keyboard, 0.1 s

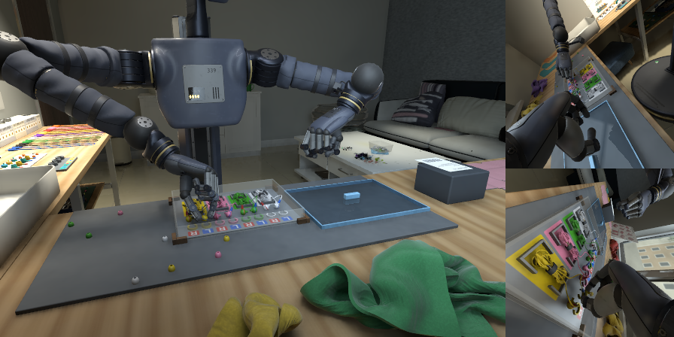R -107 287 590, 19 82 -54, 97 -7 24, 2, tips 15 34 124, 16 58 125, 6 43 68, -10 42 60, -22 41 54. L 171 219 753, 0 100 0, 95 0 31, 11, tips 17 -28 107, 17 -65 108, 7 -44 74, -10 -40 66, -21 -39 59. Base. Camera 324, -1 30 95, 100 2 0

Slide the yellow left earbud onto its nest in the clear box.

R> s1 k2 q2 x2 index 1 -1 0 L> x1
